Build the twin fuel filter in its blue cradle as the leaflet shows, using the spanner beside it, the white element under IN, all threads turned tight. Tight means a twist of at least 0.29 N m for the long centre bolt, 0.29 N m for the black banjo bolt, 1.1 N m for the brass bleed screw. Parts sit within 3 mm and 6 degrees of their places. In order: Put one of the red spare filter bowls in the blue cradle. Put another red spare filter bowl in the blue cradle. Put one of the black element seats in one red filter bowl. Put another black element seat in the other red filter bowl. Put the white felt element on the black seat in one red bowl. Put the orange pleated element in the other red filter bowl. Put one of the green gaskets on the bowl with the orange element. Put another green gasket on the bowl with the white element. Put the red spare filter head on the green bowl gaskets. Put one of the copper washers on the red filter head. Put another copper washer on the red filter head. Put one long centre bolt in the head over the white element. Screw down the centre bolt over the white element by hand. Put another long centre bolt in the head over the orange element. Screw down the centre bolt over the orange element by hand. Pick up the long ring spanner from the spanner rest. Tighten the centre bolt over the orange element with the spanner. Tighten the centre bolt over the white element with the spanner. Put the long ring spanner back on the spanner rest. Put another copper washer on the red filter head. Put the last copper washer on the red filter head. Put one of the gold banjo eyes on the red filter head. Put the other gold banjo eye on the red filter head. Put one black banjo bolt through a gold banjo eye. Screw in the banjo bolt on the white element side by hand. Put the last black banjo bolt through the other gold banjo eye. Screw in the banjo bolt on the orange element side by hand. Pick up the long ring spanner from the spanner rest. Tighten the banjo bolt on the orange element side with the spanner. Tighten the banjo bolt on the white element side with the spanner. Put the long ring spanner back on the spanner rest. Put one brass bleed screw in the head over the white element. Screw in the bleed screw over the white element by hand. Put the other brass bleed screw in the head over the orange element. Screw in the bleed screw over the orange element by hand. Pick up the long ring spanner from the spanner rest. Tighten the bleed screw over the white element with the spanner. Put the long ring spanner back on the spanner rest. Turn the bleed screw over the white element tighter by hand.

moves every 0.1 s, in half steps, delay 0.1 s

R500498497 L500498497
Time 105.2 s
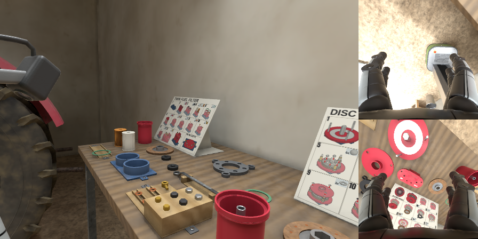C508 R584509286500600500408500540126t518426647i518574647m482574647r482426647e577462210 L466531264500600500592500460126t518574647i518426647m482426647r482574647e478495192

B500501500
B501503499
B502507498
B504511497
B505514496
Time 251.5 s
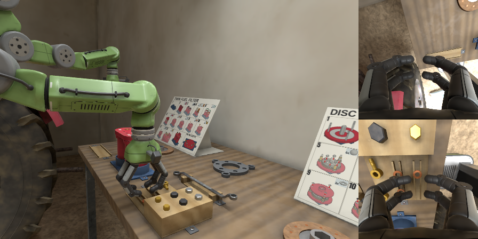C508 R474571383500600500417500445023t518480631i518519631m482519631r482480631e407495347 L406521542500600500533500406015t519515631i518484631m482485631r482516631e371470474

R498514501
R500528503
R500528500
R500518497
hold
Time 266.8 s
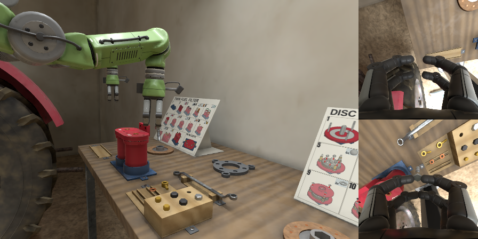C508 R473530416496600498523500403011t519486631i518513631m482506629r482494629e421476364 L406521542500600500533500406015t519515631i518484631m482485631r482516631e371469474

R437470572497424502500e498480544
R435468573497424502500
R437470572495424504500
R438474571496426505500
R439486568496428508500
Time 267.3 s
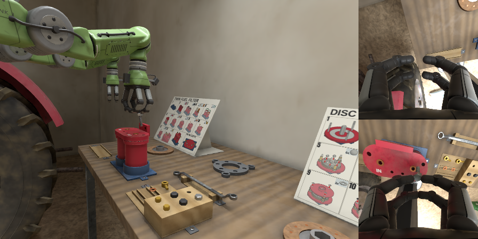C508 R457522436497600491580496440011t519486631i518513631m482506629r482494629e419468377 L406521542500600500533500406015t519515631i518484631m482485631r482516631e371470474

R442500566496432508500
R455522551498448507500
R471542532500466503500
R487534512501482502500
hold
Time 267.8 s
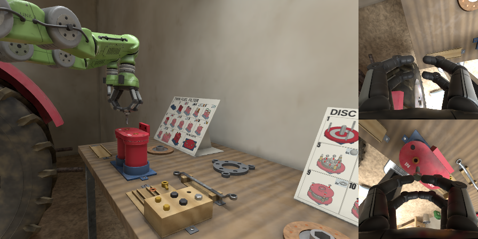C508 R445527450498599485599500484011t519486631i518513631m482506629r482494629e418467387 L406521542500600500533500406015t519515631i518484631m482485631r482516631e371470474

R499500496
hold
hold
hold
R500500497
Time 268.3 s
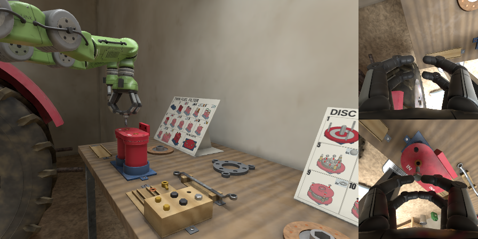C508 R445528450498599486599500485011t519486631i518513631m482506629r482494629e418467387 L406521542500600500533500406015t519515631i518484631m482485631r482516631e371470474

R501498494
R501498494
hold
hold
hold
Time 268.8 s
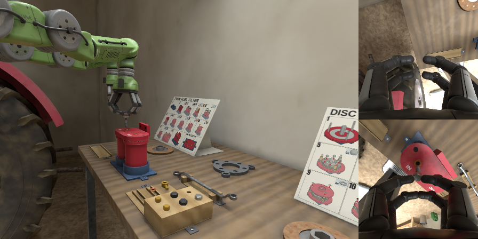C508 R445528450498599486599500485011t519486631i518513631m482506629r482494629e418467386 L406521542500600500533500406015t519515631i518484631m482485631r482516631e371470474

R500502500
R501504504
R500506507501500502500
R502506506
R501506502
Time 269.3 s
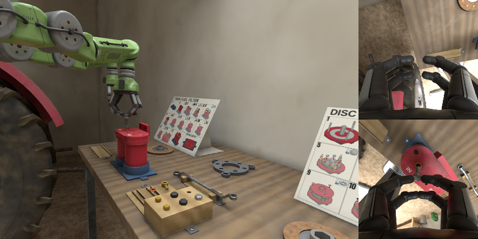C508 R446529452497599486599501485011t519486631i518513631m482506629r482494629e418467388 L406521542500600500533500406015t519515631i518484631m482485631r482516631e371470474

R499506498500500500500
R498506497
R499504496
hold
R500500497
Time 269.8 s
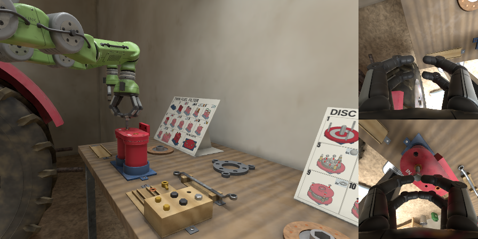C508 R446531452497599486599501485011t519486631i518513631m482506629r482494629e418468388 L406521542500600500533500406015t519515631i518484631m482485631r482516631e371470474

hold
hold
R499510496
R499522496
R499526496
R499522498
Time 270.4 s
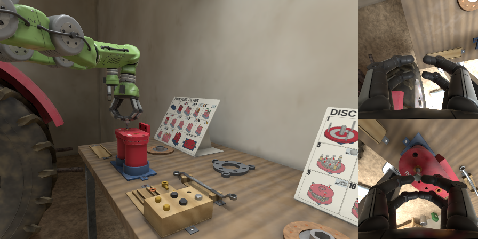C508 R446534452497599486599501485011t519486631i518513631m482506629r482494629e418470388 L406521542500600500533500406015t519515631i518484631m482485631r482516631e371470474

R499518498
R498512497i500490494m500493496r500507496
R499506496
R499504496
hold
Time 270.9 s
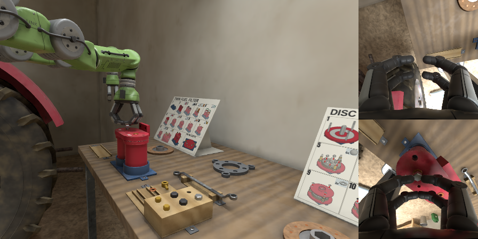C508 R446538452497599486599501485011t519486631i518513631m482506629r482494629e418472388 L406521542500600499533500406015t519515631i518484631m482485631r482516631e371470474

R498502497
hold
hold
R492502499500548500500t500507496i500488493m500492495r500508495
R487500502499596498500r500509495
R486500505499616498500m500491495
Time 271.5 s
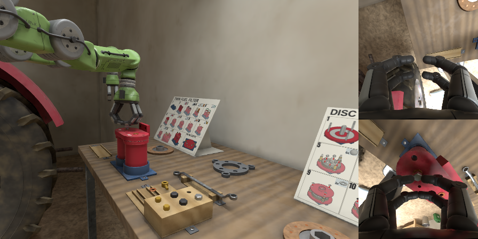C508 R445538452494599487593501463011t519486630i518513631m482506629r482494629e419474388 L406521542500600500533500406015t519515631i518484631m482485631r482516631e371470474

R486500508500618500500
R490500510500618500500i500487493
R494500512500618500500
R498500514500618500500
R501500514500618500500
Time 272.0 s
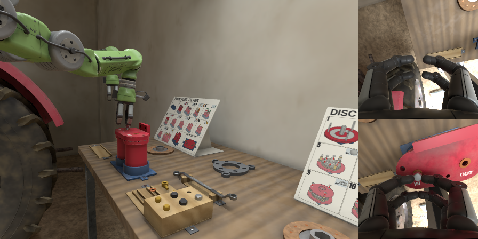C508 R442538456486599498512500401011t519486631i518513631m482505630r482494630e419482386 L406521542500600500533500406015t519515631i518484631m482485631r482516631e371470474

R505500514500618500500
R507500512500618500500
R510500510500618500500
R513500508500618500500
R515500504500618500500
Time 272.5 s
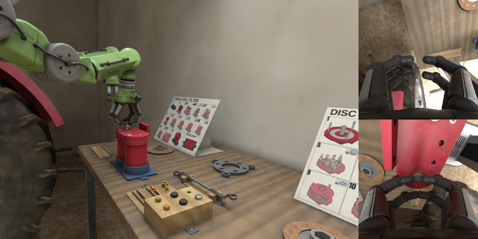C508 R443538460492599511419500442011t519486631i518513631m482505630r482494630e418489383 L406521542500600499533500406015t519515631i518484631m482485631r482516631e371470474

R516500501500610500500t500505497i500490494m500493496r500507496
R509500498500570500500t500502499i500496498m500498499r500502499
R505500496502526499500t500499500i500501500m500501500r500499500
Rt500498500
R500500497500500500500t500497500i500502500m500502500r500498500
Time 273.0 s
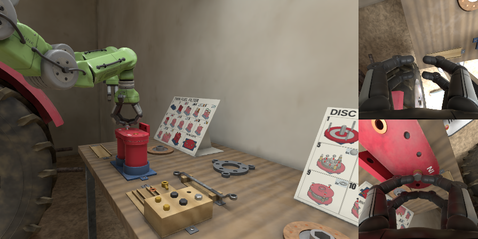C508 R446538461500599514400500501012t519486630i518514631m482506630r482493630e417491382 L406521542500600499533500406015t519515631i518484631m482485631r482516631e371470474

Rt500497500i500503500m500502500r500498500
Rt500496500i500505500m500506500r500494500
Rt500499500m500509500r500492500
Ri500501500
Rt499502500m500505501r500496501
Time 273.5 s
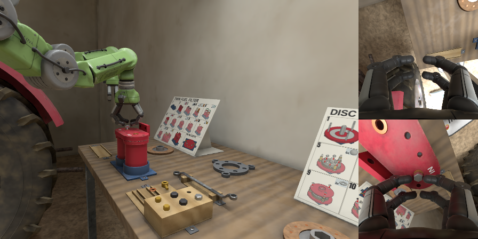C508 R446538461500599514400500501021t519482631i518518631m482513630r482486630e417491382 L406521542500600499533500406015t519515631i518484631m482485631r482516631e371470474

R498498497500492500500r500498501
R492498496500450500500i500499500
R487498492500404500500
R484500489501382502500
R486498488501378502500
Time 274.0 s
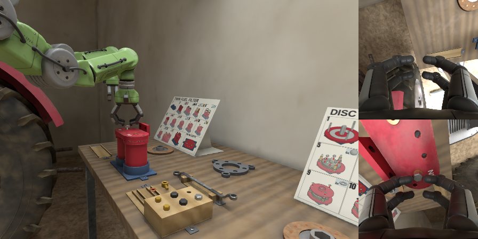C508 R444538460494599512410500457018t518483631i518517631m482516631r482484631e418489383 L406521542500600499533500406015t519515631i518484631m482485631r482516631e371470474

R489498486502376499500
R491498482502376499500
R494500479500376500500
R497498480500378500500
R503498480500376500500
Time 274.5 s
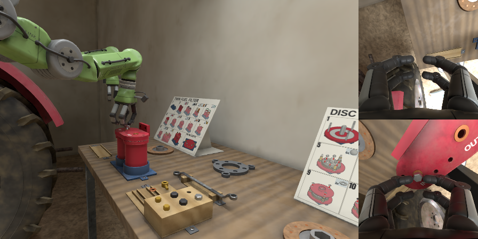C508 R442538456486599500500500400018t518483631i518517631m482516631r482484631e419482386 L406521542500600500533500406015t519515631i518484631m482485631r482516631e371470474

R506498481500376500500
R510498483500376500500
R512498486500378500500
R514498489500378500500
R514498492500384500500t500503500i500497500m500497500r500503500
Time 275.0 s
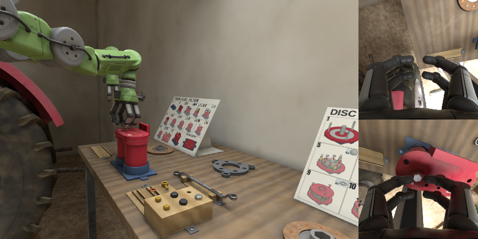C508 R444538452494599488590500456018t518483631i518517631m482516631r482484631e419475388 L406521542500600499533500406015t519515631i518484631m482485631r482516631e371470474

R508498494500426500500t500505500i500495500m500495500r500505500
R502498496500472500500i500495500m500495500r500505500
Rt500504500i500495500m500495500r500505500
R500500497t500499500i500499500m500495500r500505500
Rm500495500r500505500
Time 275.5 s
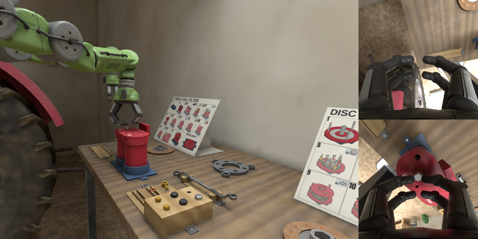C508 R446538452500599486600500499011t518486631i518514632m482510631r482490631e418473388 L405521542500600500533500406015t519515631i518484631m482485631r482516631e371470474

Rm500495500r500505500
Rt500502499i500497499m500499499r500501499
Rt500505498i500494497m500496497r500504497
hold
R498500497500508500500i500493497
